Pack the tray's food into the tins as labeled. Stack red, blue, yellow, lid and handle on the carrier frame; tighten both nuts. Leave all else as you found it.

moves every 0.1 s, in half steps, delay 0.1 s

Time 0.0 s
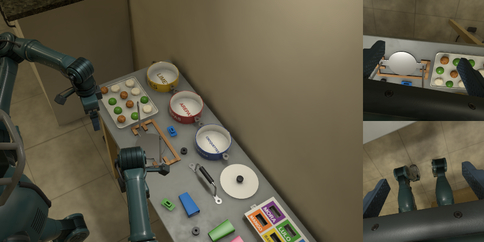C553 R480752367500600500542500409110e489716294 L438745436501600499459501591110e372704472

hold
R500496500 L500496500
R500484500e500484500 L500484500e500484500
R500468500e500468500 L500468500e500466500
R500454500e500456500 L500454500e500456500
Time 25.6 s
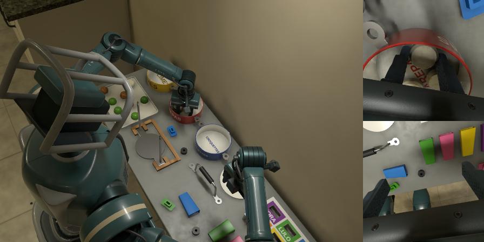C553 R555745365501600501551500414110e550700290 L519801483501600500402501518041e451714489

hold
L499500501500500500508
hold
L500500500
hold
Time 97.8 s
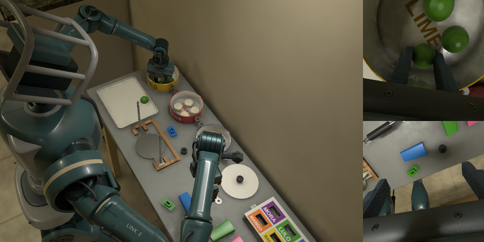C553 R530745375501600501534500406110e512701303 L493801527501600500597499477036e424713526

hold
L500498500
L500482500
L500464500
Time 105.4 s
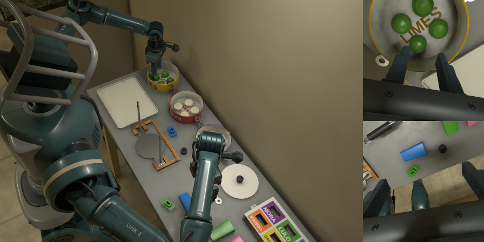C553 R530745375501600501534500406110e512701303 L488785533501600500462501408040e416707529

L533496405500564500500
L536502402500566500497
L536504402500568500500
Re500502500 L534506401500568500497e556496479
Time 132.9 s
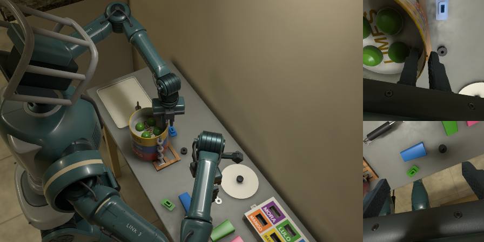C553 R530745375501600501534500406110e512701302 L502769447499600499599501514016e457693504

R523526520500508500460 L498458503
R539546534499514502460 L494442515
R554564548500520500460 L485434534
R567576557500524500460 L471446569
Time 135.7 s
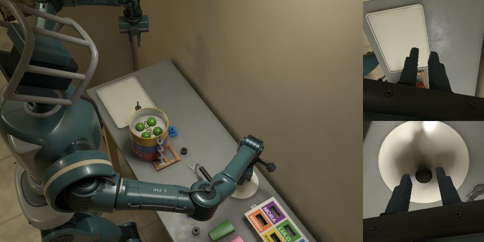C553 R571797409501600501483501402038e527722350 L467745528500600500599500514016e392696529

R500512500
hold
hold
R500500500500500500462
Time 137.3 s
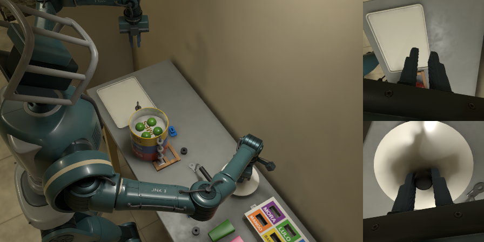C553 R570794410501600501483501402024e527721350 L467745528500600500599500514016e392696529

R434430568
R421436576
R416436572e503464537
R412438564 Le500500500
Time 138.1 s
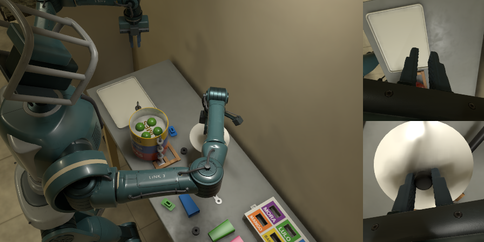C553 R537765436501600501483501402024e528706361 L467745528500600500599500514016e392696529

R395440537
R390444528 L500500500
R386452522
R382462517
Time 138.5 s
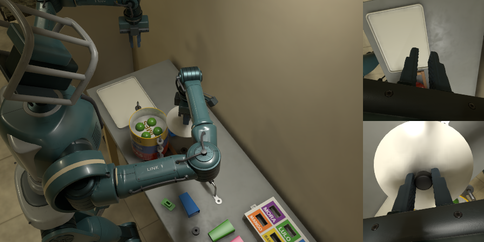C553 R515753443501600501483501401024e526700368 L467745528500600500599500514016e392696529

R381478509
R393498503
R418516499
R451534499
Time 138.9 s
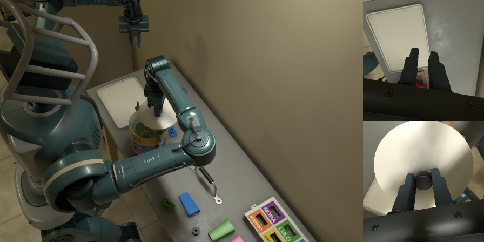C553 R491748445501600501483501401024e523696377 L467745528500600500599500514016e392696529

R476544499
R493538500
R498526499
R500514500
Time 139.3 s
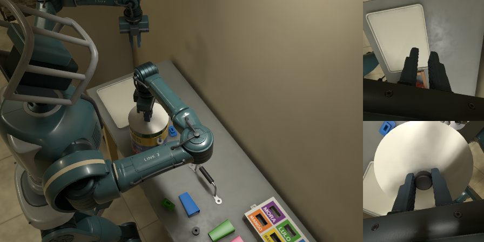C553 R484756445500600501483501401024e522700380 L467745528500600500599500514016e392696529

hold
hold
hold
R500506500
R502514501
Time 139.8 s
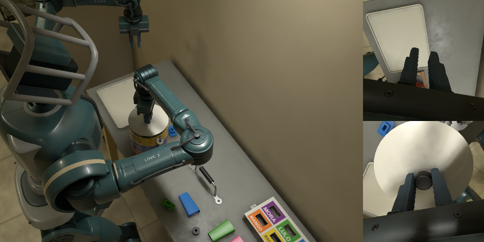C553 R484758445500600501483501401024e522701380 L467745528500600500599500514016e392696529

R500516500
R500514500
R500510500
R500508500
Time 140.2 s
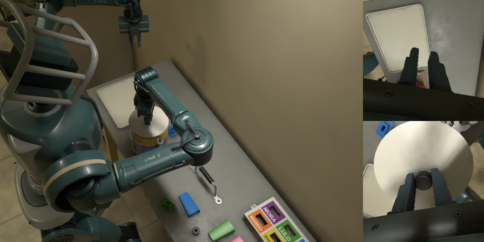C553 R484760445500600501483501401024e522702380 L467745528500600500599500514016e392696529

hold
hold
hold
R500500500500500500511
hold
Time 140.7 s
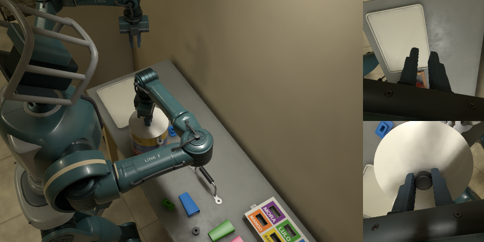C553 R484762445500600501483501401024e522703380 L467745528500600500599500514016e392696529

hold
hold
R500490500
R501472498
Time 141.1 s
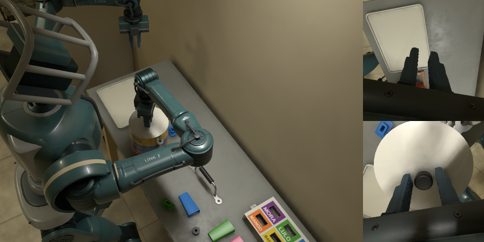C553 R484762445500600501483501401035e522703380 L467745528500600500599500514016e392696529

R509454494500506500500
R524444485500516500500
R547452470500524500500
R575476449500532500500
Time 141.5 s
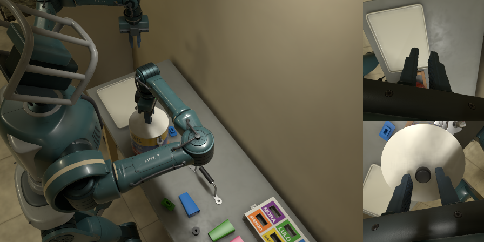C553 R486753444500600501478501402035e523699378 L467745528500600500599500514016e392696529

R595504436500538500500
R597530433500542500500
R592554436500544500500
R586572442499544502500
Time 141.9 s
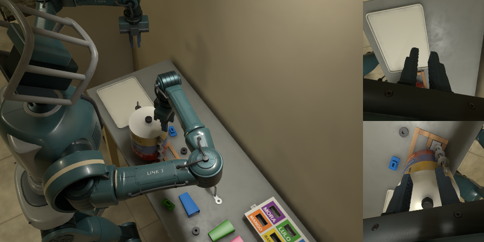C553 R504753432500600501453501412035e527699360 L467745528500600500599500514016e392696529

R583584445499542502500
R581586445498540499500
R573576449500536497500
R561564458501528498500
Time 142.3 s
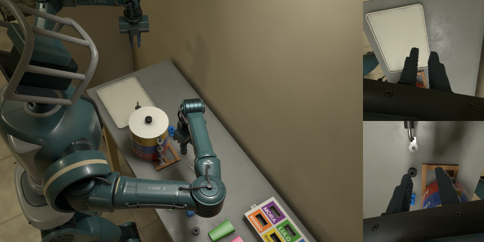C553 R522769420500600501428500430035e528708345 L467745528500600500599500514016e392696529

R548550469500520500500
R534536478500514500500
R520520487500508500500
R509510494
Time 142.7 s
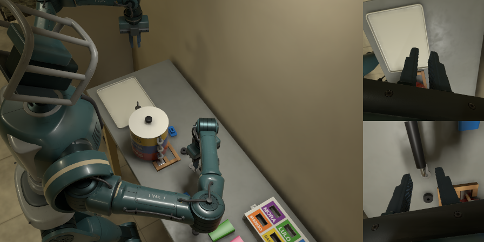C553 R533780413500600501418501443035e527713338 L467745528500600500599500514016e392696529

hold
hold
hold
R508496486
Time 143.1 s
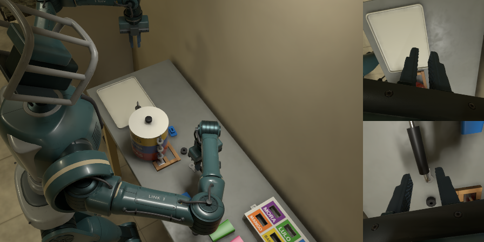C553 R534782412500600501417500444035e527713338 L467745528500600500599500514016e392696529

R519498472
R521512468e495498474
R515528476e496504485
R508538486498500499500
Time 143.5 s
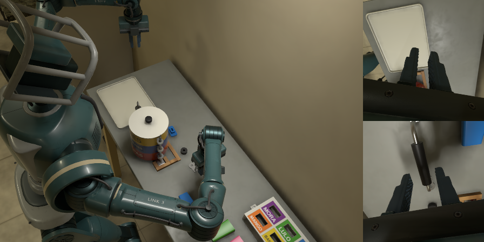C553 R537783407500600501417501444035e526713334 L467745528500600500599500514016e392695529

R504540495
R500534500
R500524500
R500510500
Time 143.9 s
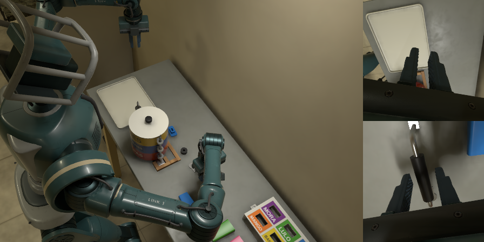C553 R538790406500600500417501444035e526716334 L467745528500600500599500514016e392695529

hold
hold
R500500500500500500464
hold
hold
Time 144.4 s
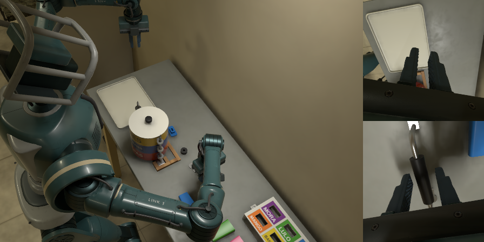C553 R538791406501600500417501444033e526717334 L467745528500600500599500514016e392695529

hold
hold
hold
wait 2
R500484500
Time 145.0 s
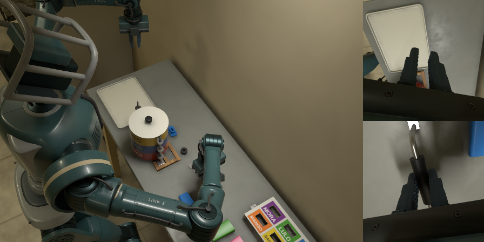C553 R538791406501600501417501444017e526717334 L467745528500600500599500514016e392695529

R497462500
R492432507500502500500
R483410512
R470396523
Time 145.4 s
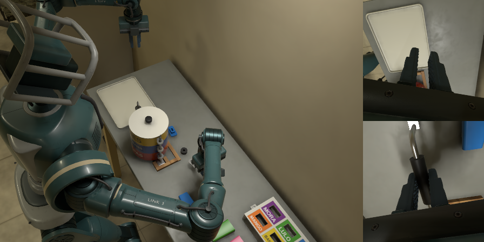C553 R537781407501600501416501445017e526714333 L467745528500600500599500514016e392695529

R457394531500502500500
R451394536e505446531
R449396539 Le498496499
R443400543
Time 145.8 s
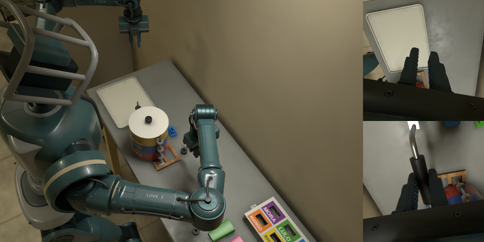C553 R528759413501600501416501446017e527704337 L467745528500600500599500514016e392696529

R435410547500502500500
R424432555
R414452566
R405470571502502501500
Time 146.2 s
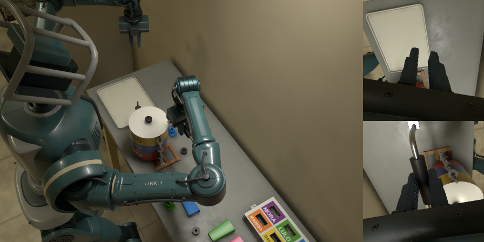C553 R513742424501600500415501447017e527694348 L467745528500600500599500514016e392695529

R405480571
R411492566
R423502557499502502500
R439508545
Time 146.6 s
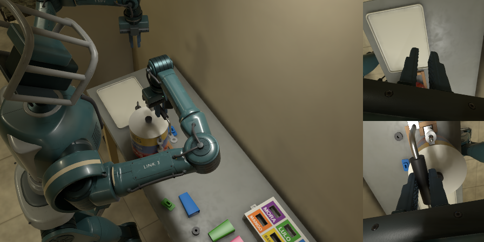C553 R494739438501600501415501447017e524689367 L467745528500600500599500514016e392695529

R456508532
R470508523
R481506516
R490502507
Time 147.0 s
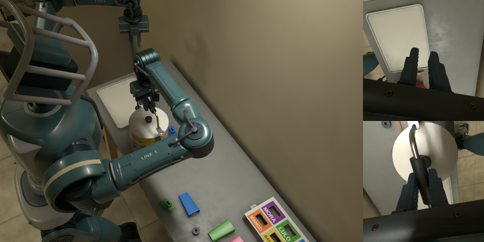C553 R485740445500600500414500448017e521689378 L467745528500600500599500514016e392695529

R496500502
hold
hold
R500508500
R498518499
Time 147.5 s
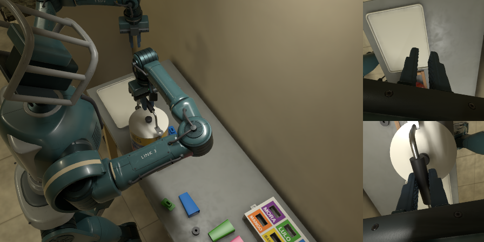C553 R484741445500600500414500448017e520689379 L467745528500600500599500514016e392695529

R498522499
R500522500501500498500
R500522500
R500524500
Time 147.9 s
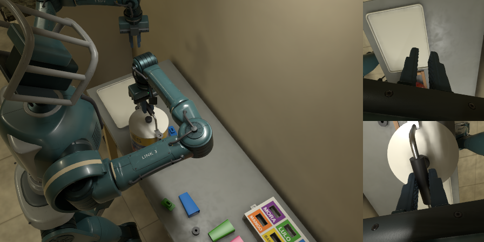C553 R484745445501600501415501448017e521691379 L467745528500600500599500514016e392695529

R500520500
R500516500
R500510500
R500508500
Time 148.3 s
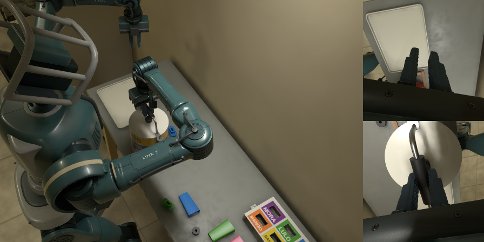C553 R484750445501600501414501448017e521693380 L467745528500600500599500514016e392695529

hold
hold
hold
hold
R500502500500500500513
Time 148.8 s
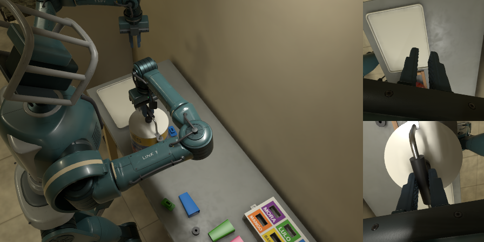C553 R484750445501600501414501448017e521694380 L467745528500600500599500514016e392695529

hold
hold
hold
R500496500
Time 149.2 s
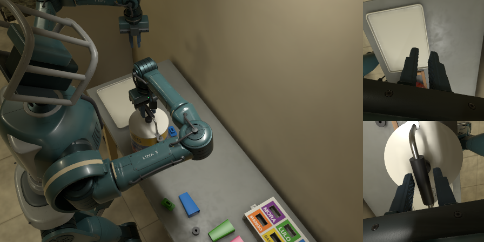C553 R484750445501600501414501448030e521694380 L467745528500600500599500514016e392695529

R501482498
R503464500500504500500
R511448498500518500500
R524440495500534500510
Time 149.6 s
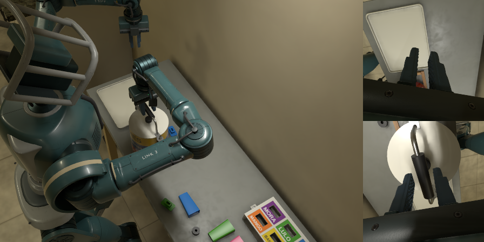C553 R484745445501600501413501450030e521692379 L467745528500600500599500514016e392695529

R549458491500552500500
R568486489499564502500
R577516487499568502500
R571536488500570500500e512508467
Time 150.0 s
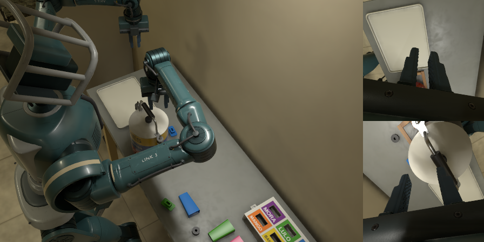C553 R495738443500600500401500488040e522688374 L467745528500600500599500514016e392695529

R557552490500570500500
R546562492501568498500
R538572493500568500500
R532576494500570500500
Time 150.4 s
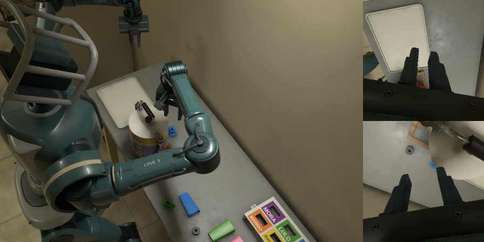C553 R507750441500600500407500538040e525691368 L467745528500600500599500514016e392695529

R528576496500568500500
R524576495501568498500
R521580496501570498500
R520584497500570500500
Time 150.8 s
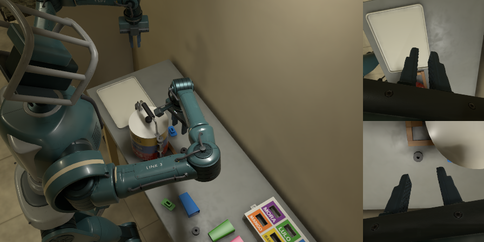C553 R513766440500600501437500578040e526699367 L467745528500600500599500514016e392695529

R518586499500570500500
R517588498500568500500
R514582498500560500500
R514574498500550500500
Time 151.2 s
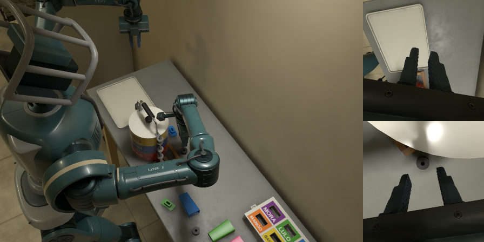C553 R517785440500600500483500599040e526708368 L467745528500600500599500514016e392695529

R511556498501538498500
R508538499501526498500
R503520500500512500500e498504506
R500508500500504500500
